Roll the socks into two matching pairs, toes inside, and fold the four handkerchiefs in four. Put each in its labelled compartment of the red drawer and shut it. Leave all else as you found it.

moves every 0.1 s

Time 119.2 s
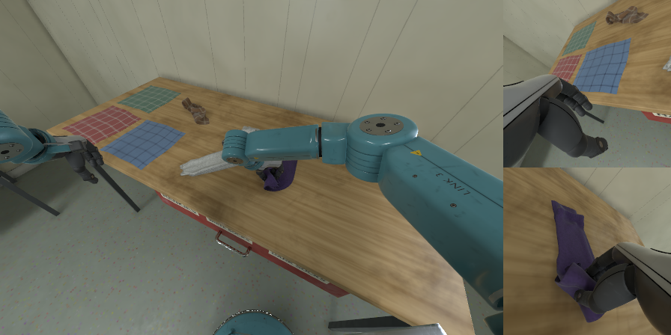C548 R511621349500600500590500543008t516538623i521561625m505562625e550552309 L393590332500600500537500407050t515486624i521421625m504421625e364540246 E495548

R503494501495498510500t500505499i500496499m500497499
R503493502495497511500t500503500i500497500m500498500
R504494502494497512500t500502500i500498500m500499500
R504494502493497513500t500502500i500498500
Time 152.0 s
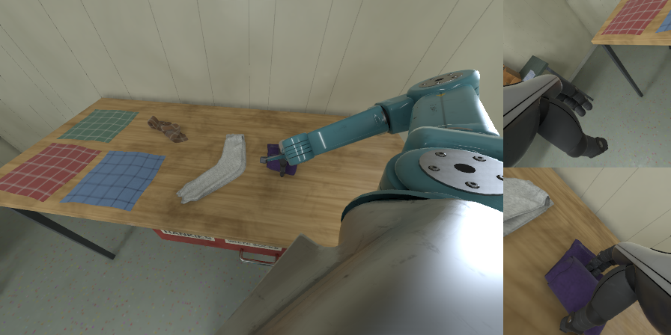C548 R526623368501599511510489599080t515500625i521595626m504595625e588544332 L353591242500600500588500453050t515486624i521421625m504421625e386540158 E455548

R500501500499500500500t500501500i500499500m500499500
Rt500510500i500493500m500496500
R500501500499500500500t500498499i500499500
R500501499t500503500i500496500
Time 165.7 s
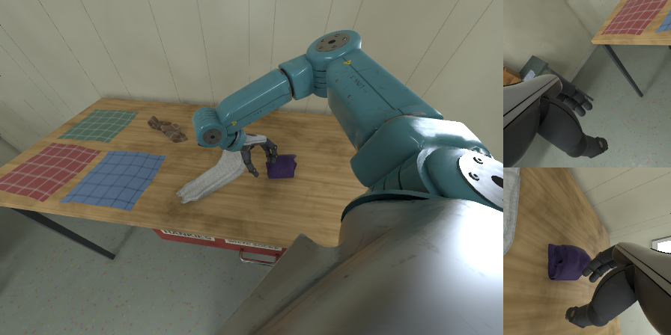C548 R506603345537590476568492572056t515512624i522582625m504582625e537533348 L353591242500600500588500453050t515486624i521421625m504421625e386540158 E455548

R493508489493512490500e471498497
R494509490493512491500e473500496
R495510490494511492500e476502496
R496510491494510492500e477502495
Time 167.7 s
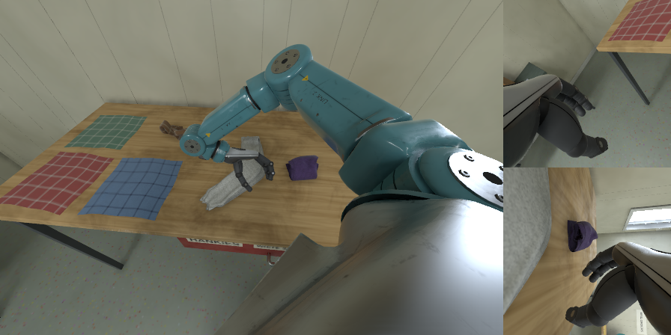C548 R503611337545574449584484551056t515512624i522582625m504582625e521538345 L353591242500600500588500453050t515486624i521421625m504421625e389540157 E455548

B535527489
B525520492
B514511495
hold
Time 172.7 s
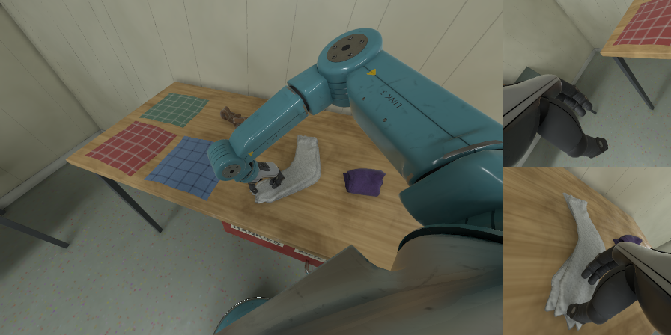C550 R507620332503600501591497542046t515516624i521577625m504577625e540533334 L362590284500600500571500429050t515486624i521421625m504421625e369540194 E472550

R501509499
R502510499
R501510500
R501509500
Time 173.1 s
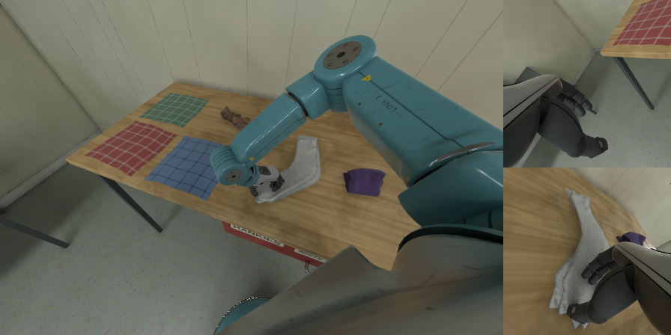C550 R508624332503600501591497542046t515516624i521577625m504577625e539536334 L362590284500600500571500429050t515486624i521421625m504421625e369539194 E472550

hold
R500502499i500499500
Rt500503500i500498500m500498500
R500501500500500500500t500509499i500495499m500497499
Rt501519496i500488498m500494498
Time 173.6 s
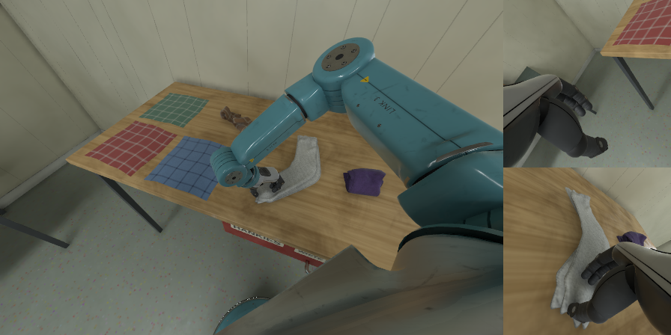C550 R508624331503600501591497542041t515519624i521576625m504575625e539536334 L362590284500600500571500429050t515486624i521421625m504421625e369539194 E472550

Rt502523494i500485497m500492498
Rt501517496i500488498m500492499
Rt500506499i500494499m500495500
Rt499498502i500499501
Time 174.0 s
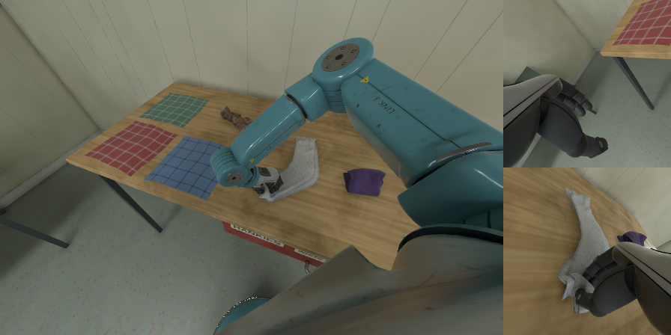C550 R508624331503600501591497542010t516539620i521562623m504566623e539536334 L362590284500600500571500429050t515486624i521421625m504421625e369539194 E472550

Rt499494502i500502501m500500501
Rt499489503i500506501m500503501
Rt499486503i500508502m500504502
R500501500i500508502m500504502
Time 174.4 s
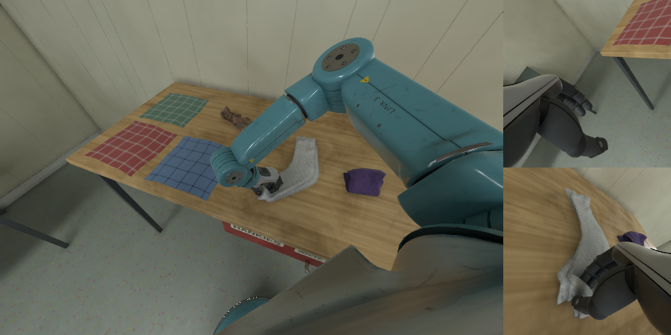C550 R508624331503600501591497542026t515527624i521567625m504569625e539536334 L362590284500600500571500429050t515486624i521421625m504421625e369539194 E472550

Ri500506501m500504501
Rt500500501i500503501m500501501
Rt500501500
Rt500504499i500499500m500499500
Rt501509498i500495499m500497499
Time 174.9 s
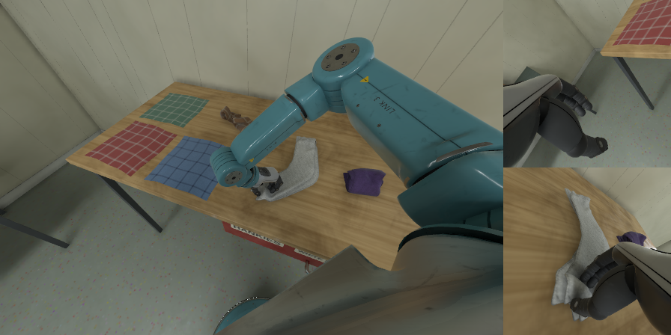C550 R508624331503600502591496542028t515526624i521569625m504569625e539536334 L362590284500600500571500429050t515486624i521421625m504421625e369539194 E472550

Rt501513497i500492498m500496499
Rt502519495i500488497m500493498
Rt502524491i499484495m500491497
Rt502522491i499485495m500491497
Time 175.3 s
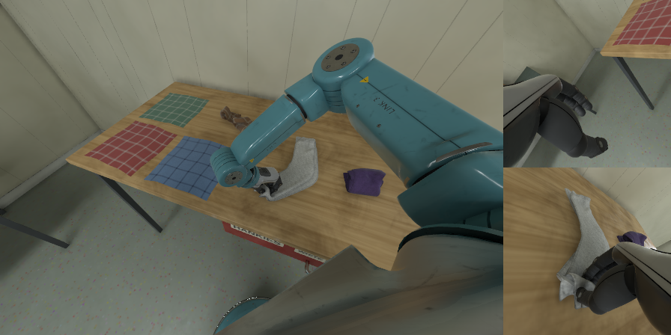C550 R508625331503600501591497542003t516543620i521560623m504562623e539536334 L362590284500600500571500429050t515486624i521421625m504421625e369539194 E472550

Rt502518492i499486495m500492498
hold
Rt503520490i500483494m500492498
Rt502520491
Rt503522489i500482493m501492497
Rt503524488i499480492m501491497
Rt503525487m501490496
R500501500t503526486i498479491
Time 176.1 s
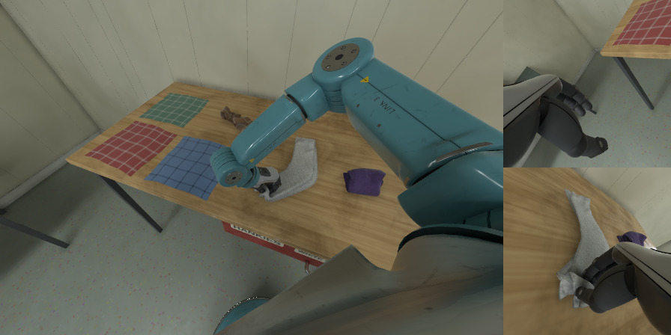C550 R508624331503600501591497542001t517543621i521559624m504559624e539536334 L362590284500600500571500429050t515486624i521421625m504421625e369539194 E472550

Rt503528485i499478490m500489495
Rm500490496
hold
Ri504477490
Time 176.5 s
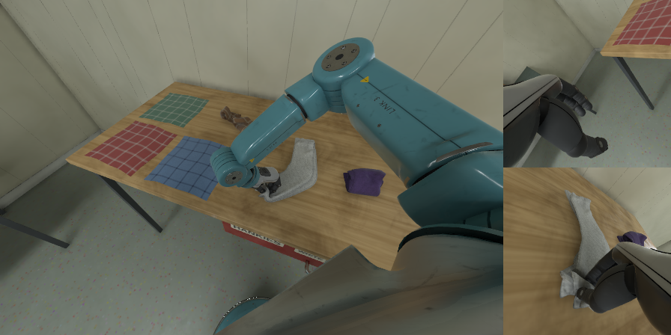C550 R508624331503600501591497542001t515543621i516559624m504557624e539536334 L362590284500600500571500429050t515486624i521421625m504421625e369539194 E472550

hold
Rm501490495
Rt504528485
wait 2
R501496501499500503500i500476489
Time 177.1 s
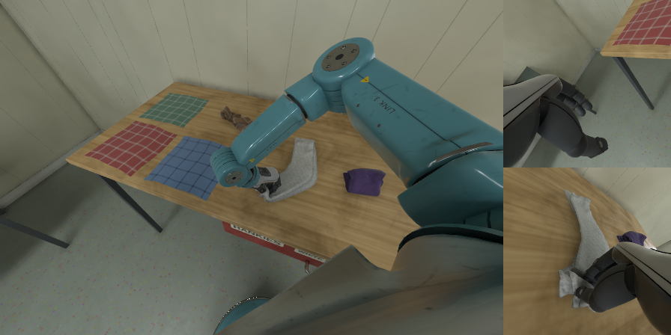C550 R508624331503600501591497542000t517543622i520559625m504557624e539536334 L362590284500600500571500429050t515486624i521421625m504421625e369539194 E472550

R502491502497500506500t503529484m500489495
R503487502496500508500
R504486502496500508500
R505486502496500509500
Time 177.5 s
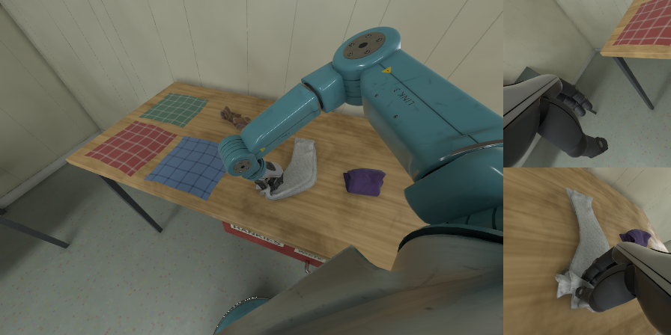C550 R509620332493600497590508542000t517543622i521559625m503557624e548532334 L362590284500600500571500429050t515486624i521421625m504421625e369539194 E472550

R506487502495500510500
R506491503495500511500
R506495503495500511500
R508498504494500511500
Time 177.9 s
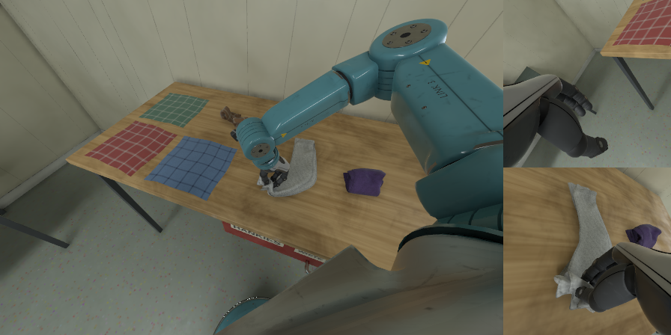C550 R511615333477597490588525541000t517543622i521559625m503557624e562530333 L362590284500600500571500429050t515486624i521421625m504421625e369539194 E472550

R509499504494500512500
R510500505495500512500t503530484
R510501505495500512500
R511501505494500512500i499476489
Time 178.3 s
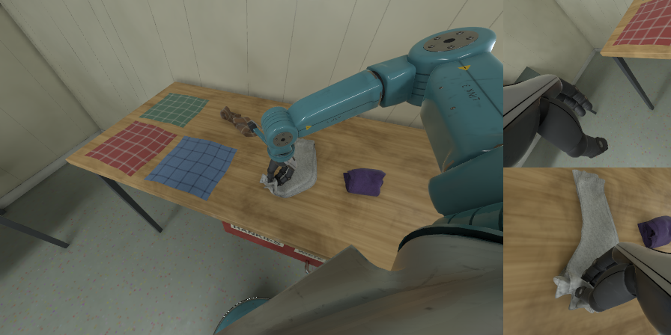C550 R514615334461590482582543538000t517542622i521558625m503557624e577532329 L362590284500600500571500429050t515486624i521421625m504421625e369539194 E472550

R511501505494500512500
R511502505495500512500m501489495
R510503505495500511500t503531483
R509504504495500511500
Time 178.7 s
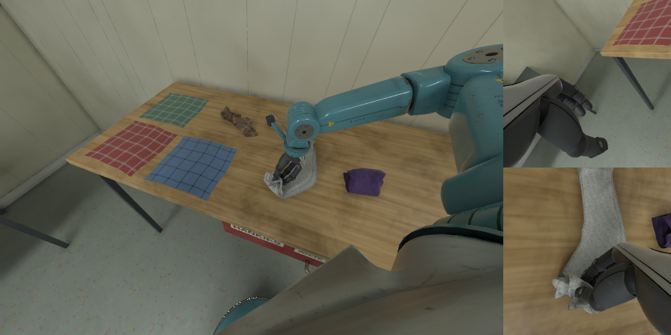C550 R518616336446580475573559534000t517542623i521558625m503556624e590535323 L362590284500600500571500429050t515486624i521421625m504421625e369539194 E472550

R509506504495500511500
R509509504495500510500
R508510504496500509500
R507509503496500508500
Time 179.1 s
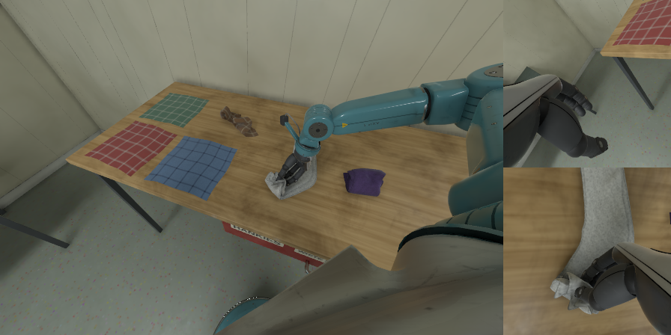C550 R521619337435570470563572529000t517542623i521558625m503556624e598538318 L362590284500600500571500429050t515486624i521421625m504421625e369539194 E472550

R506508502497501507500
hold
R501502501499500501500t503532482
R500500500
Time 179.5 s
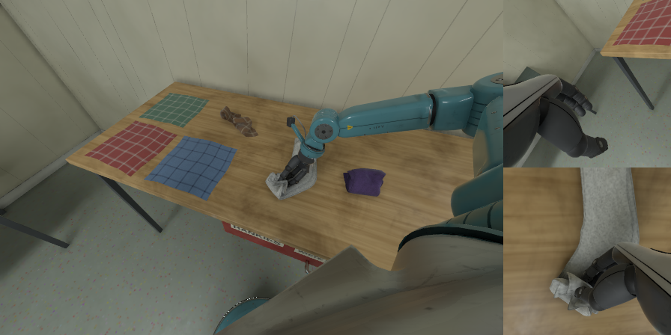C550 R522620338430564468558577527000t517542623i521558625m503556624e600539316 L362590284500600500571500429050t515486624i521421625m504421625e369539194 E472550

Re499496501
hold
hold
hold
hold
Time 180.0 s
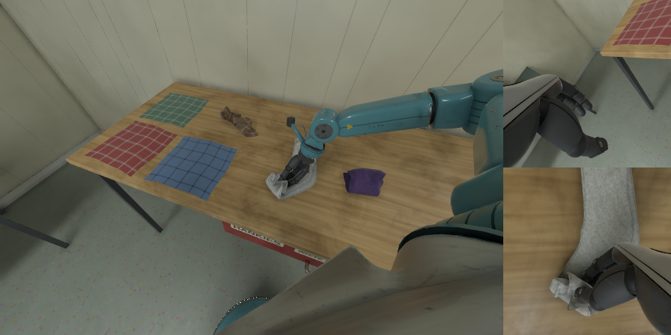C550 R522620338430564468558577527000t517542623i521558625m503556624e600539316 L362590284500600500571500429050t515486624i521421625m504421625e369539194 E472550

R500497501499500504500t503529485i498477490m501491496
R501493501497500507500t501517493i499486495m501495498
R501492501495500510500t498495500i499502499m501506501
R500493501495500510500t497493501i498501500m500505501
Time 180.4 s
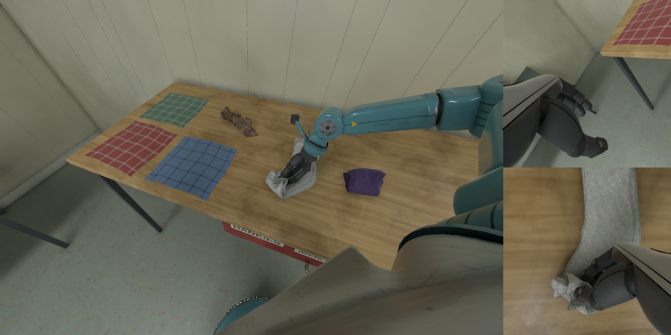C550 R522618338425556466551583524000t517541623i522558625m504556624e602539314 L362590284500600500571500429050t515486624i521421625m504421625e369539194 E472550

R500495500t497486501i499507500m500510501
R499497500500500500500t498490502i500504501m500505501
R497498499503500494500t499490501i500508501m500507501
R495498498505500489500t500497500i500502500m500502500
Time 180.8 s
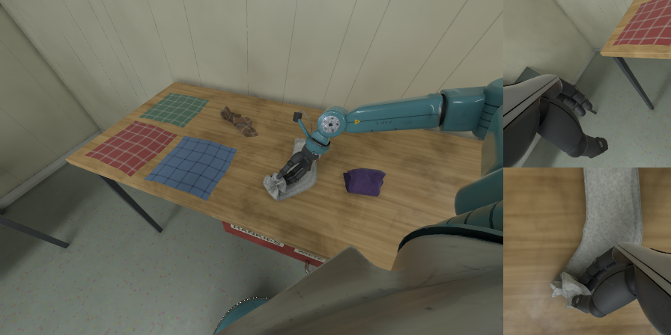C550 R522616338424555465550583523021t515529625i521564626m504565625e603539314 L362590284500600500571500429050t515486624i521421625m504421625e369539194 E472550

R493498497506500486500t501494500i500507500m500506500
R493498497507500485500t501500500i500501500m500501500
R492498496507500485500t500495500i500506500m500506500
R492499496507500485500t500498500i500501500m500502500
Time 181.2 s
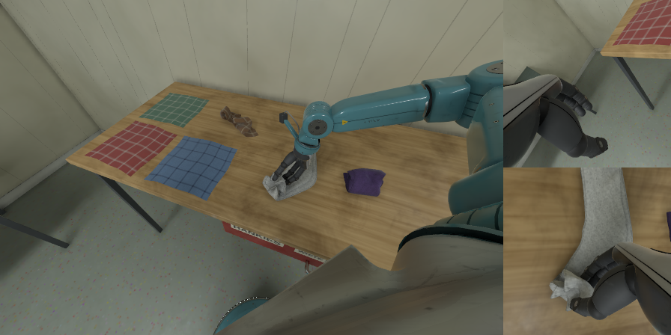C550 R519616337438573472567568530029t515525624i521569626m504569625e596536320 L362590284500600500571500429050t515486624i521421625m504421625e369539194 E472550

R492499496507500485500t500493500i500507500m500507500
R493499497507500485500t500498500i500501500m500501500e470490517
R494499497507500485500t500494500i500506500m500506500e468490516
R495499498507500485500t500490500i500510500m500510500e465491515
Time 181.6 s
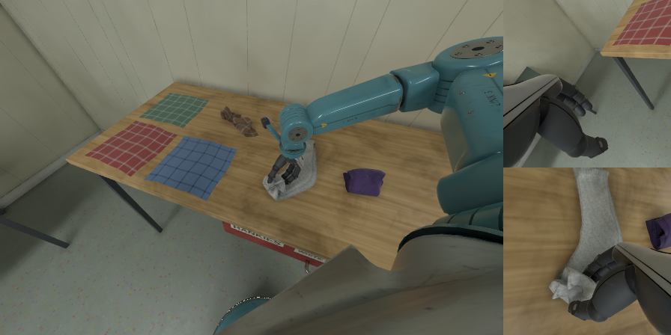C550 R517616336456587480580548536038t515520624i521573626m504574625e583533327 L362590284500600500571500429050t515486624i521421625m504421625e369540194 E472550

R496500498507499485500t500486500i500514500m500514500
R496502498507499486500
R497503498506500487500
R497504499506500487500t500499500i500500499m500501500
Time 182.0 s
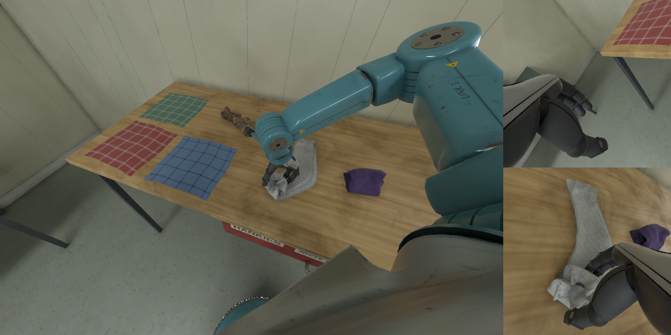C550 R517617336475596489587527540065t515507624i521587626m504587625e569530332 L363590284500600500571500429050t515486624i521421625m504421625e369539194 E472550

R497505499505500488500t500499500i500500499
R497505499505500489500
R498504498505500490500i500501500
R499504499504500491500
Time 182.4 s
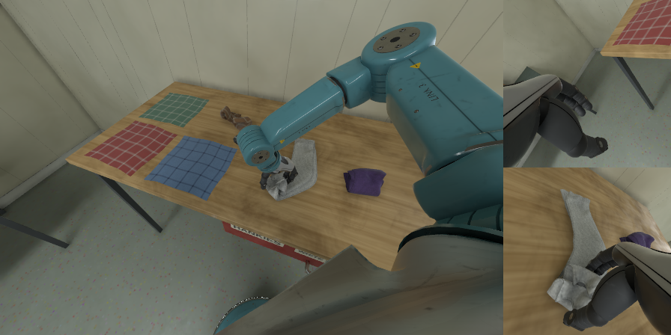C550 R516619335492600497590509542066t515506624i521587625m504587625e557531334 L363590284500600500571500429050t515486624i521421625m504421625e369539194 E472550

R499503500502500495500
R500501500
R500500499500500500500
hold
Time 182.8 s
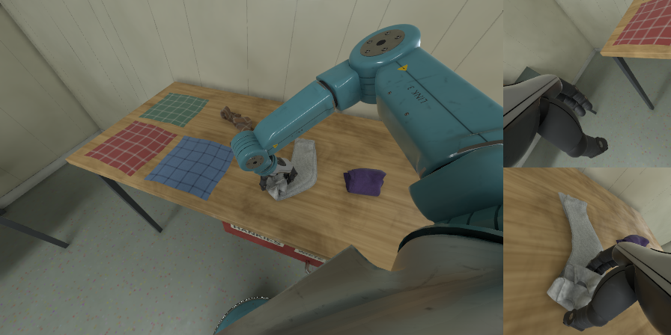C550 R516619335496600498591504542066t515506625i521587625m504587625e553532334 L363590284500600500571500429050t515486624i521421625m504421625e369539194 E472550

hold
hold
hold
R500501500502500496500i500499500
R500503500504500492500t501507500i500494501m500497500
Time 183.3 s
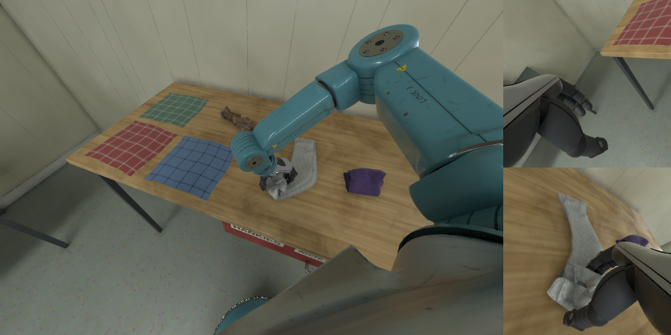C550 R516620335498600499591502542066t515506625i521587625m504587625e552532334 L362590284500600500571500429050t515486624i521421625m504421625e369539194 E472550

R499504500505500490500t500502500i500497500m500498500
R499504500505500489500t500504500i500495500m500495500
R500503500505500488500t500504500i500495500m500495500
R500502500506500487500t500507500i500493500m500493500
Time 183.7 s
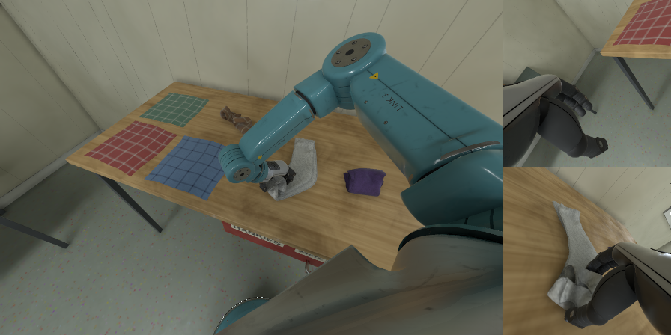C550 R517621336515599506590484541056t515511625i521581625m504582626e541535334 L363590284500600500571500429050t515486624i521421625m504421625e369539194 E472550

R500501500506500487500t500511500m500489500
R501501500506500488500t500511500i500493500m500493500
R503500501504500492500t500510500i500490500m500491500
R504499502501500498500t500510500i500488500
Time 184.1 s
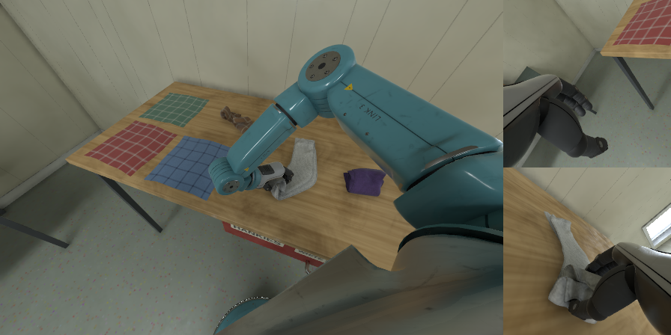C550 R518621336531594514586466539034t515523625i521572625m504572626e533538332 L363590284500600500571500429050t515486624i521421625m504421625e369539194 E472550

R505497502497500506500t500504500i500495500m500494500
R505496502494500513500t500504500i500495500m500494500
R505496503493500516500t500504500i500496500m500494500
R504496502492500516500t500506498i500496499m500498499e539485503
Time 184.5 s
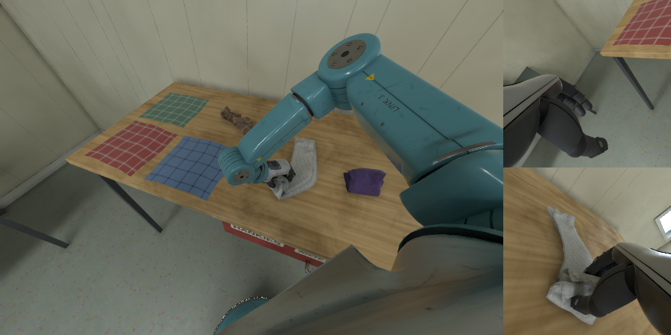C550 R519620337516598508589482541020t515529625i521564626m504564626e543534334 L363590284500600500571500429050t515486624i521421625m504421625e369539193 E472550

R504497502492500516500t501518494i500489496m500495497e538487500
R504497502492500517500t500503499i500498499m500498499e541492498
R505498502492500517500t500505499i500496500m500497500e546502496
R505499503492500517500t499493503i500504502m500501502e549506494
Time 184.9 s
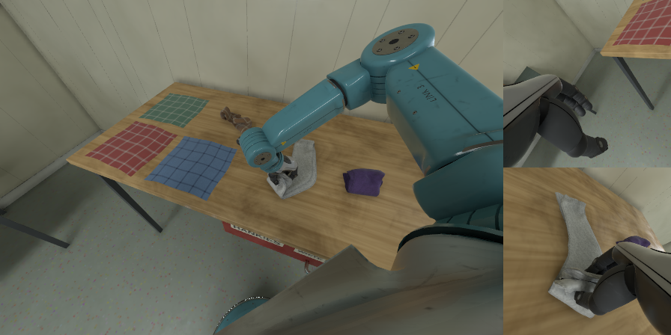C550 R520620337492600496590509542008t516537622i521559624m504561624e561532334 L362591284500600500571500429050t515486624i521421625m504421625e369540194 E472550

R505499503492500517500t500499500i500501500m500500501e545505491
R505499502493500516500t501508498i500495498m500497499e541504489
R505498502493500516500t500498501i500501501m500499500
R505500502492500516500
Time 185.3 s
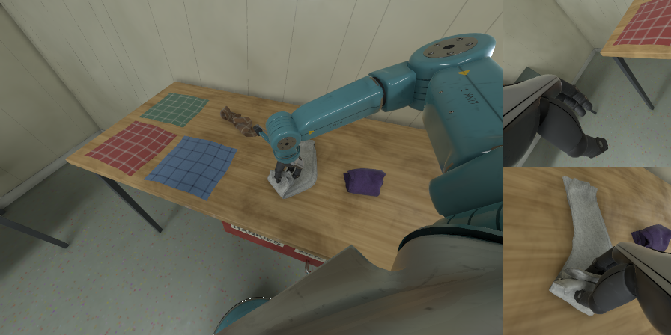C550 R521618338468594485585535539005t516538623i521558624m504560625e579534329 L363590284500600500571500429050t515486624i521421625m504421625e369539194 E472550

R505500502493500516500t499493502
R505500502493500515500t500497500
R505500502493500514500t500499500
R504500503493500514500m500501500
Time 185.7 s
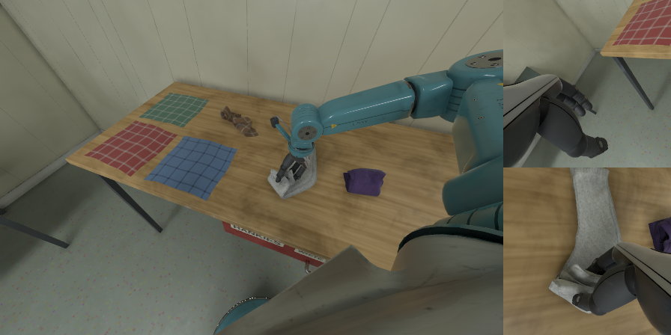C550 R522618338448582476575557534013t515532624i521561626m504560625e592536322 L362590284500600500571500429050t515486624i521421625m504421625e369539194 E472550

R504501503494500514500
R505501502494500513500
R505500502495501512500
R504500502495501511500i500501500
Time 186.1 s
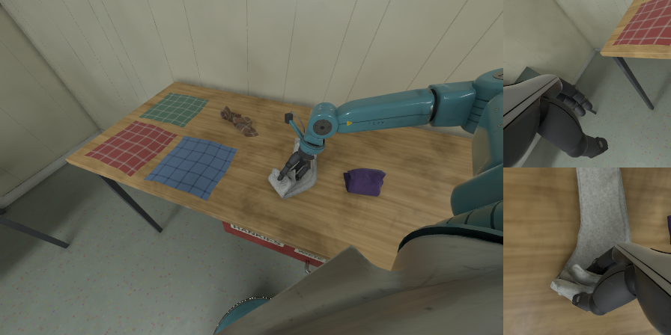C550 R524618339433568469562573529014t515532624i521561626m504561625e600539316 L362590284500600500571500429050t515486624i521421625m504421625e369539194 E472550

R504501502495500510500
R503501502496500509500
R502501501498500506500
hold
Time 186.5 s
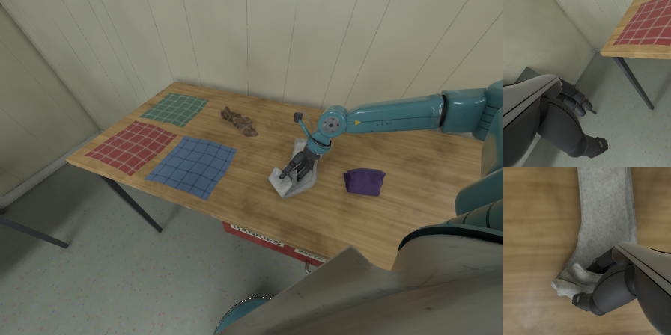C550 R524618339426557466552582524014t515532624i521562626m504561625e603540313 L362590284500600500571500429050t515486624i521421625m504421625e369539194 E472550

hold
hold
hold
R500500499
R499500499
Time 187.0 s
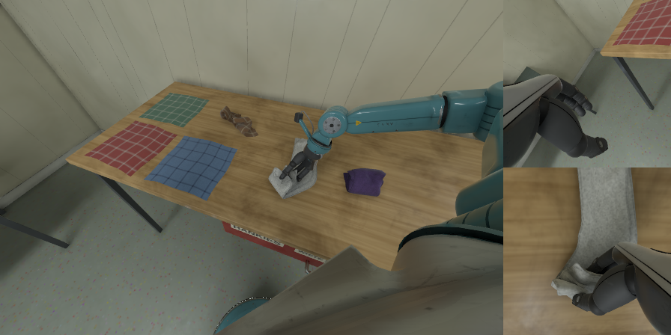C550 R525618339425557466552582524014t515532624i521562626m504561625e604540313 L363590284500600500571500429050t515486624i521421625m504421625e369539194 E472550

hold
hold
hold
R504501501501500497500t500499500i500501500m500501500
R507502503502500494500t500498500i500502500m500502500
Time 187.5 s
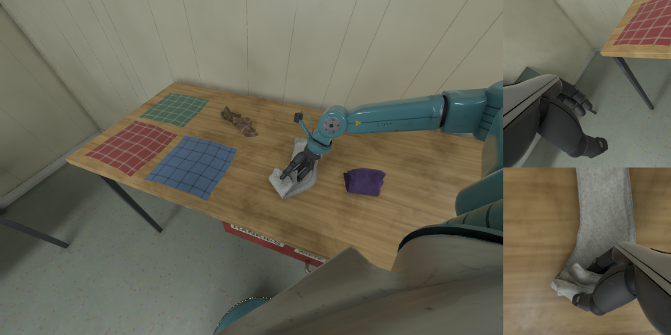C550 R526618339427560467554580525015t515532624i521562626m504562625e604540313 L363590284500600500571500429050t515486624i521421625m504421625e369539194 E472550

R509502504504500492500m500502500
R509502504505500490500t500498500m500502500
R508502504505500489500i500501500
R507501504505500489500t500498500m500501500
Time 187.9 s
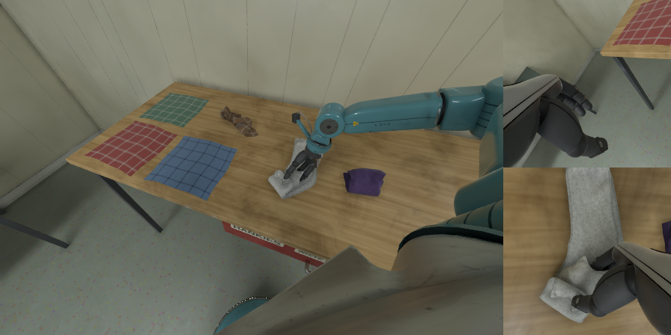C550 R529619341437572471565570530019t515530624i521564626m504564625e602539314 L363590284500600500571500429050t515486624i521421625m504421625e369539194 E472550

R506501503505500489500t500499500m500501500e492495507
R505501502505500488500i500501500e490492509
R504500502506500487500e488495510
R503500502506500487500t500498500i500502500m500502500e488496510
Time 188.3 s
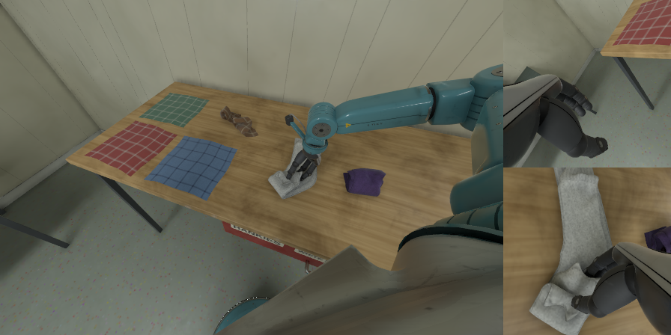C550 R532620343451584477576554535021t515529624i521565626m504565625e599537317 L362590284500600500571500429050t515486624i521421625m504421625e369539194 E472550

R502499501506500488500
R500498500506500488500i500502500
R499494500505500488500t500497500i500503500m500503500
R498489499505500489500t501498500i500502500m500502500
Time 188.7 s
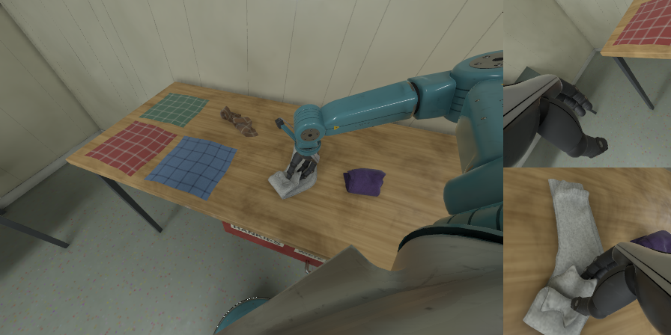C550 R533618343466593485584537539027t515526624i521568626m504568625e592536322 L363590284500600500571500429050t515486624i521421625m504421625e369539194 E472550

R498485499505500489500t501496500i500504500m500504500
R498483499504500490500t500498500i500501500m500501500
R498483499504500491500t500496500i500504500m500504500
R499486499503500492500
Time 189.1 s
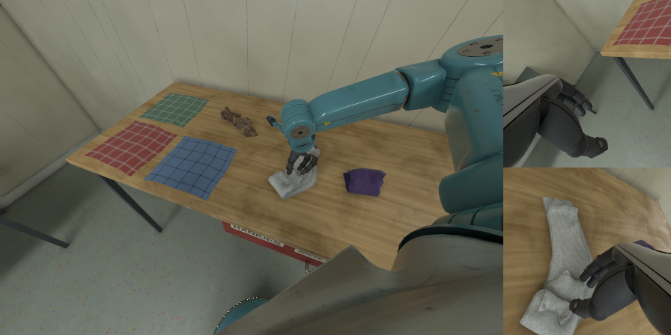C550 R533612343480598491589522541033t515523624i521571626m504571625e586532325 L362590284500600500571500429050t515486624i521421625m504421625e369539194 E472550

R500491500
hold
R500500500500500500500
hold
hold
